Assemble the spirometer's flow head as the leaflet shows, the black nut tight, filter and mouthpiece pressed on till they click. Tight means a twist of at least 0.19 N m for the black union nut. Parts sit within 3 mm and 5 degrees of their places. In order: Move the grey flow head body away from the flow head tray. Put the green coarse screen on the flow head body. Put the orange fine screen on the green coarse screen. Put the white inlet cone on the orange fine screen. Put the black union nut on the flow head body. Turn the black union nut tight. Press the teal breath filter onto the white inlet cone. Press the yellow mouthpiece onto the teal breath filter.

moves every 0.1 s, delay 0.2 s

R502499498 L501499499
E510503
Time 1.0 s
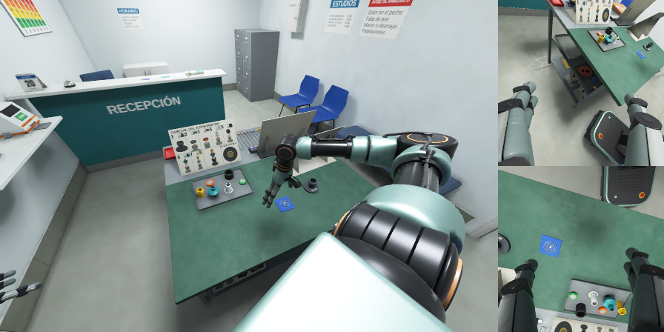C542 R532639367500600500424500435126t500425646i512574647m488574647e599561330 L345635287537564567593470478126t500575645i512426647m488426647e390605204 E460542

E535509
E569518
E601526
E618530
E618530
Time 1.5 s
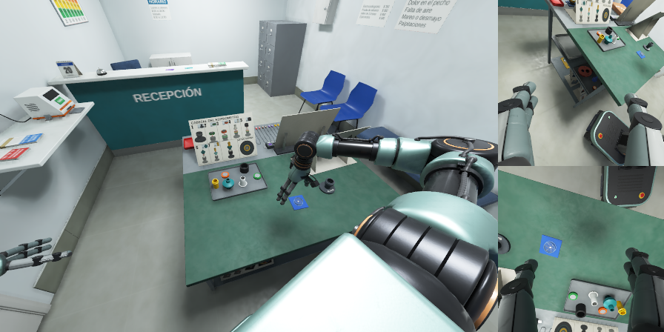C545 R561639357500600500411500454126t500425646i512574647m488574647e618560306 L361634320551564557586469458126t500575645i512426647m488426647e386604230 E472545

R501498498 E599525
E565517
hold
hold
hold
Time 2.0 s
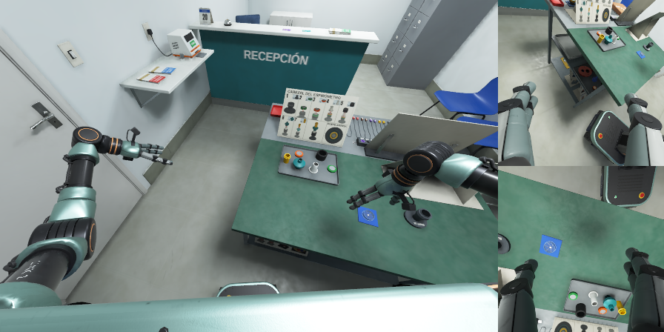C552 R609636319500600500400500498126t500425646i512574647m488574647e639558248 L414632374571564529559469425126t500575645i512426647m488426647e397603281 E498552

hold
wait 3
B501500496
B503499489
B506497480
B508496471
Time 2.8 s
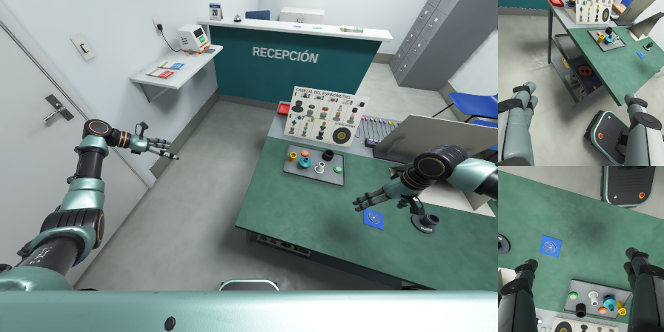C552 R612636316500600500400500500126t500425646i512574647m488574647e639557244 L417632376572564527557469423126t500575645i512426647m488426647e398602284 E500552

B510495463
B513494455
B515493447
B517492439
L500499499 B518491433
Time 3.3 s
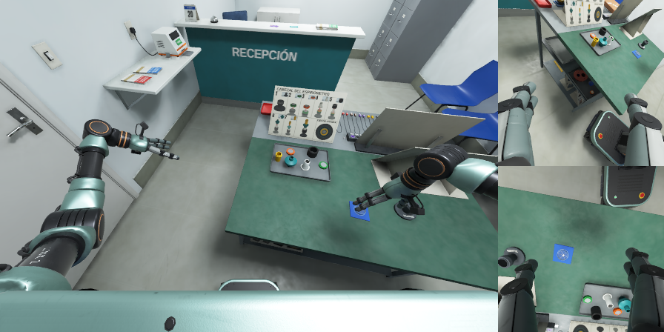C552 R612636316500600500400500500126t500425646i512574647m488574647e639557244 L417632376572564527557469423126t500575645i512426647m488426647e398602284 E500552

B520490428
B521489424
B522488419
B522488418
B523488414
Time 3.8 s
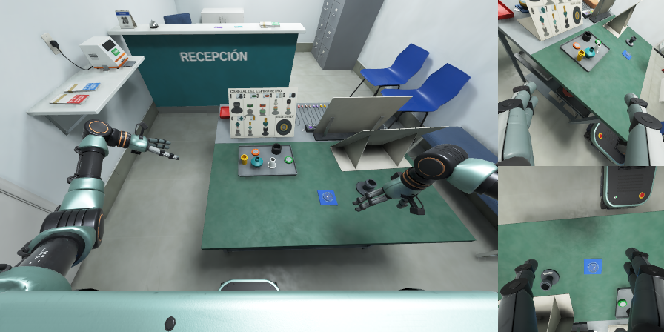C552 R612636316500600500400500500126t500425646i512574647m488574647e640557241 L417632376572564527556469423126t500575645i512426647m488426647e401602288 E500552

B524488414
B523488415
B523488415
B523488416
B522489421
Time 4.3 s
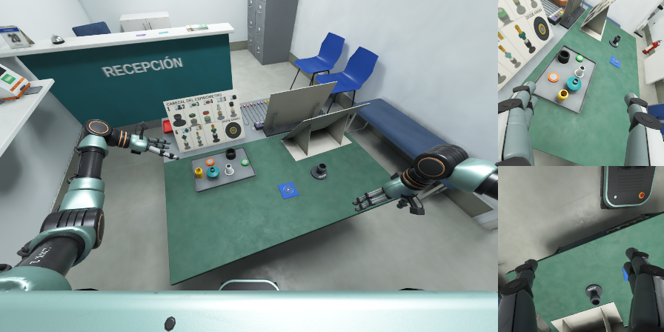C552 R611636316500600500400500500126t500425646i512574647m488574647e639557244 L417632376572564527557469423126t500575645i512426647m488426647e398602284 E500552

B520489425
B519490428
B518491432
B517492440
B515493446
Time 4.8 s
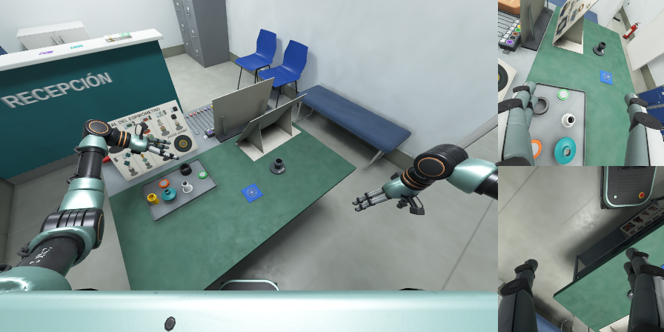C552 R611636316500600500400500500126t500425646i512574647m488574647e639557244 L417632376572564527556469423126t500575645i512426647m488426647e398602284 E500552

B513494454
B511495462
B508496471
B505497480
B503499488
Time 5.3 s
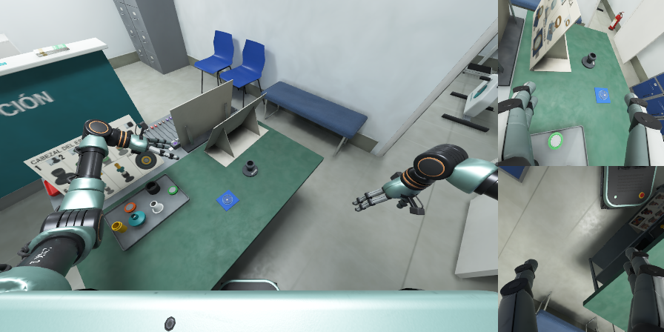C552 R611636316500600500400500500126t500425646i512574647m488574647e639557243 L417632376572564527557469423126t500575645i512426647m488426647e399602285 E500552

hold
hold
hold
hold
hold
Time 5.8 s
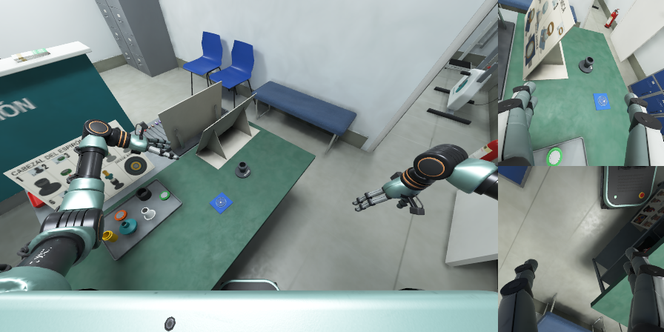C552 R611636316500600500400500500126t500425646i512574647m488574647e639557244 L417632376572564527557469423126t500575645i512426647m488426647e398602284 E500552

hold
R500503498e500505500 L500504499e501504501
R500511498e500513500 L499512499e501512501
R500519498e500522499 L499519498e501520501
R500520498e500523500 L500520499e501522501
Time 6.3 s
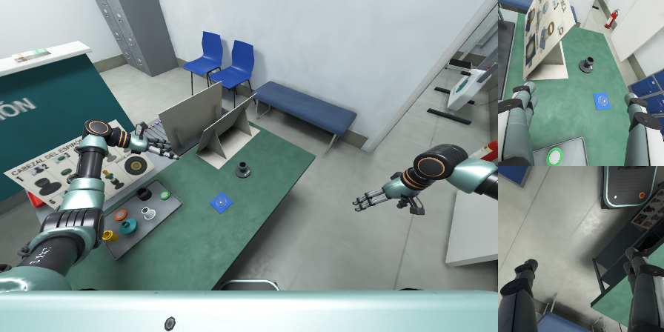C552 R611636316500600500400500500126t500425646i512574647m488574647e639558244 L417633376572564527557470423126t500575645i512426647m488426647e398603284 E500552

R500517498e500519500 L500518499e501519501
R500510498e500512500 L500510499e501511502
hold
hold
hold
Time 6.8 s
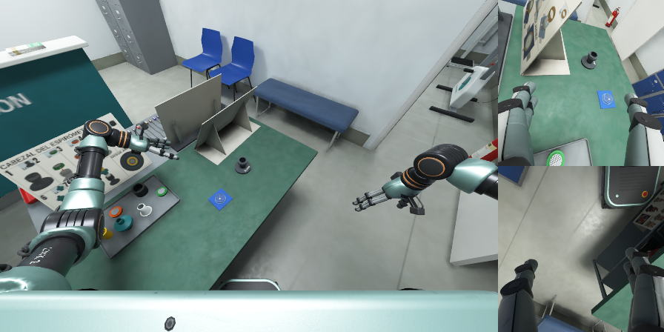C552 R611636316500600500400500500126t500425646i512574647m488574647e639557244 L417632376572564527557469423126t500575645i512426647m488426647e398602284 E500552

hold
L502500499t500499500i500501500m500501500
L510501500502500501500t500491500i500509500m500509500
L520503502504500502500t500488500i500512500m500512500
L535506504507500503500t500489500i500511500m500511500
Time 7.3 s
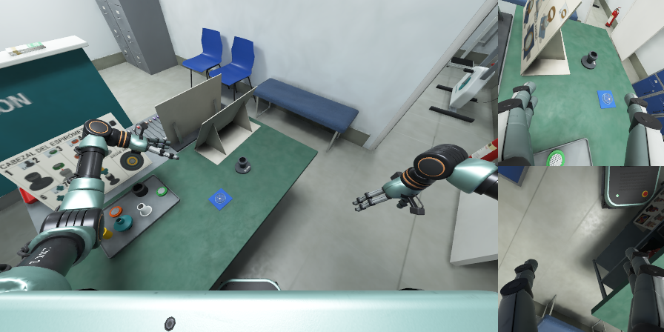C552 R611636316500600500400500500126t500425646i512574647m488574647e639558244 L417632376572564527557469423126t500575645i512426647m488426647e398602284 E500552

L547509506509500504500t500492500i500511500m500511500
L556513508511499506500t500494500i500511500m500511500
L562516509512499507500t500494500i500511500m500511500
L564519509512500507500t500494500i500511500m500511500
L563521509511500506500t500493500i500504500m500504500
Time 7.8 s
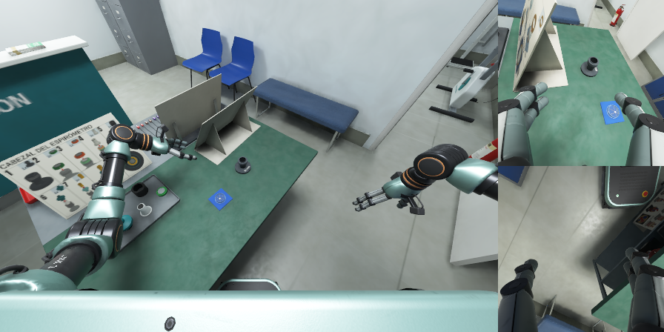C552 R612636316500600500400500500126t500425646i512574647m488574647e639558244 L440638380566565538559486420095t500558646i512446647m488446647e413615280 E500552

L561524509t500492500i500504500m500504500
L559527509503500500500t500492500i500503500m500503500
L553527508t500496500i500507500m500507500
L543524507501500499500t500501500i500502500m500502500
L529520506t500498500
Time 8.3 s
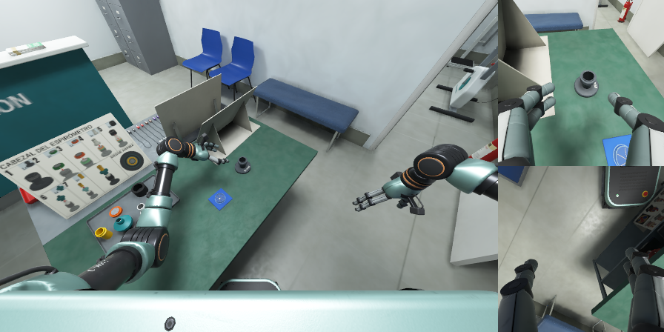C552 R611636316500600500400500500126t500425646i512574647m488574647e638559244 L470649385562564545559500419077t500548646i512454647m488454647e434620280 E500552

L516516505t500490499i500507499m500507499
L506509502t500498500i500499500m500499500
Lt500501500
Lt500503500
hold
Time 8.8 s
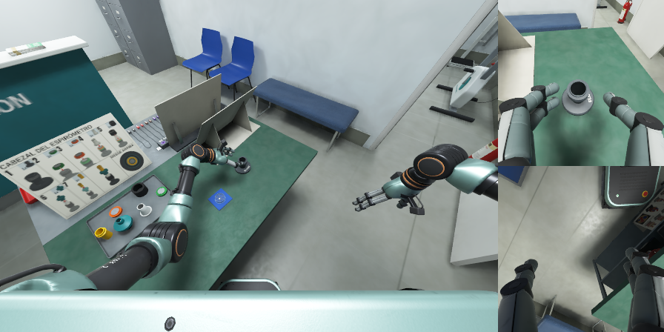C552 R611636316500600500400500500126t500425646i512574647m488574647e638559244 L484659389563563546559500419067t500543646i512459647m488459647e444619282 E500552

hold
hold
L499498499
hold
hold
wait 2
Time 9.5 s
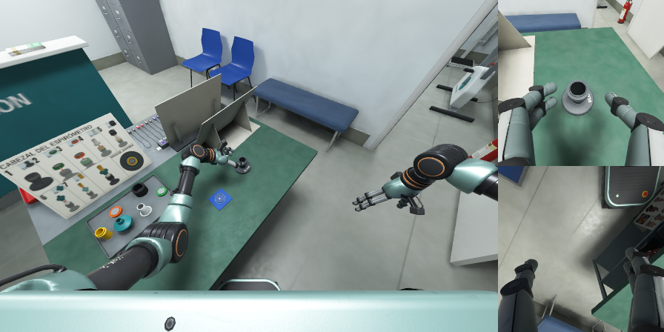C552 R611636316500600500400500500126t500425646i512574647m488574647e638559244 L484659388563563546559500419071t500545646i512457647m488457647e444619282 E500552

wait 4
L500505502
L502512505
L506519508
L510522510
L511522509
L510518507501499500500
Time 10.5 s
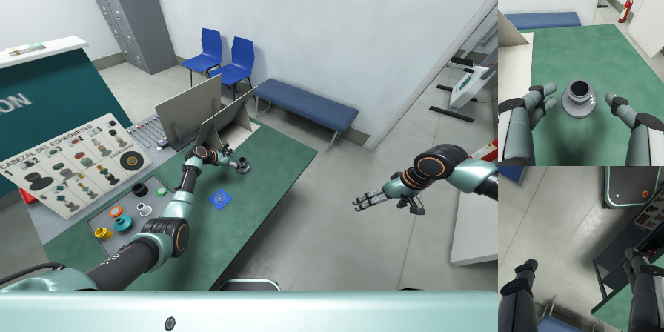C552 R611636316500600500400500500126t500425646i512574647m488574647e639559244 L486666392563563546559500419071t500545646i512456647m488456647e446616286 E500552

L507513505
L504508503
L501503501
L500500499
hold
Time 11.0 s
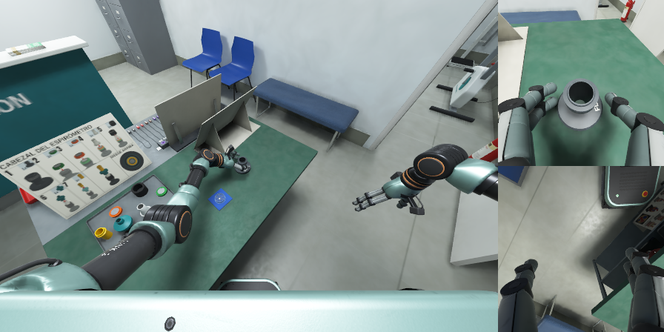C552 R611636316500600500400500500126t500425646i512574647m488574647e638559244 L490673395563562547560500420071t500545646i512456647m488456647e447611292 E500552

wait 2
Lt500496500i500504500m500504500
Lt500488500i500512500m500512500
Lt500488500
Lt500488500i500512500m500512500
Lt500497499i500503499m500503499
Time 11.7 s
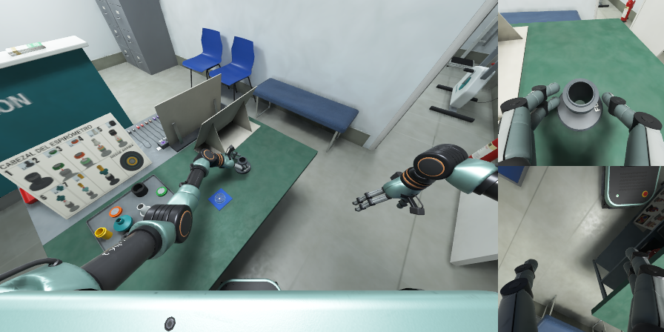C552 R611636316500600500400500500126t500425646i512574647m488574647e638559244 L490673395562563547560500420053t500536646i512465647m488465647e447611292 E500552

Lt500486496i500511497m500511497
Lt500474491i500520494m500519494
Lt500467487i500526492m500525493
L499496499m500524493
L498487499t500468487i500527492m500525493
L495478498500498500500
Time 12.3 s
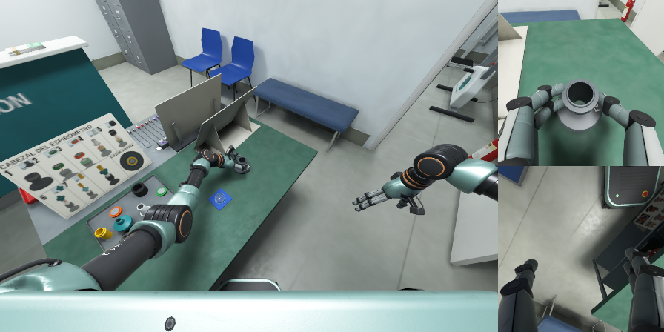C552 R611636316500600500400500500126t500425646i512574647m488574647e638559244 L490673394563563547560500420042t500530645i512470646m488471646e447611292 E500552

L482474495499492500500
L469477491499486500500
L456479487500481500500
L443481485500475500500
L435485484499470500500
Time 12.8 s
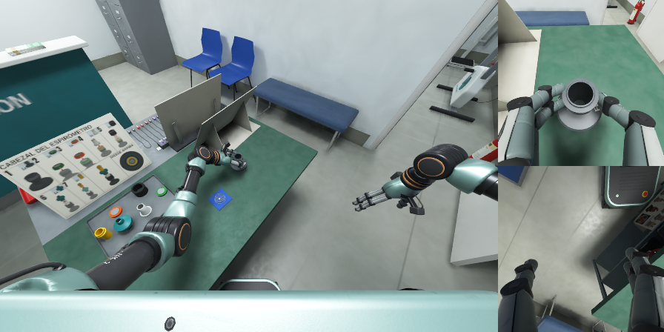C552 R611636316500600500400500500126t500425646i512574647m488574647e638559244 L481663393555563554570500429042t500530645i512470646m488471646e444620279 E500552

L430489483500468500500
L432492483501468500500
L430496483501468500500
L434500485501469500500
L439506486501472500500
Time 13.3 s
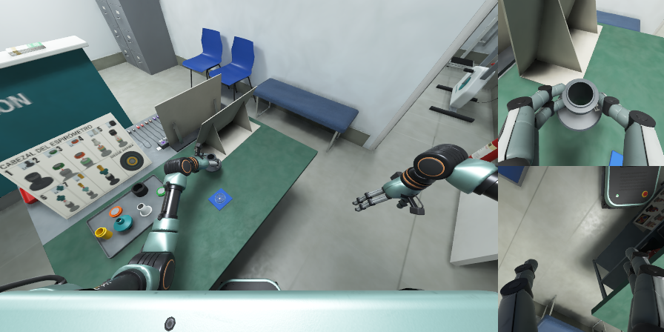C552 R611636316500600500400500500126t500425646i512574647m488574647e639559244 L450658386523564573595500470042t500530645i512470646m488471646e436628263 E500552

L454512490501478500500
L475518494501488500500
L491518497
L498509499
hold
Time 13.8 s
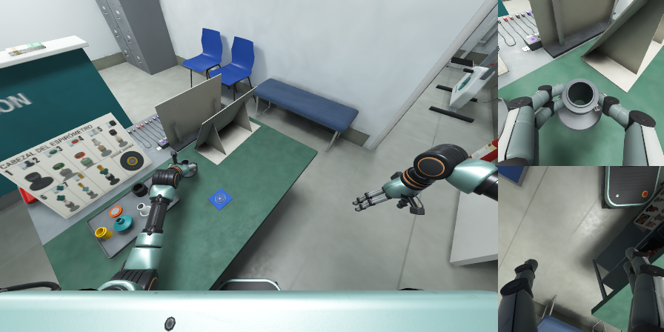C552 R612636316500600500400500500126t500425646i512574647m488574647e639559244 L423662380492563577599499511042t500530645i512470646m488471646e429629255 E500552

hold
L499499499
hold
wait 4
L500508499499499501500
L501517500499499502500
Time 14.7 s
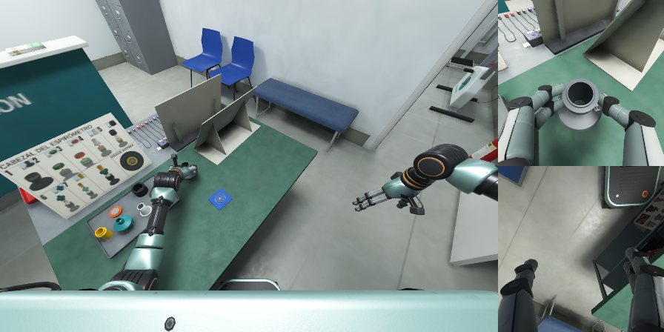C552 R611636316500600500400500500126t500425646i512574647m488574647e639559244 L423665380491563577599500512042t500530645i512470646m488471646e429629255 E500552

L501520500499500502500
L501517500499500502500
L500513499
L499508498
L499507497
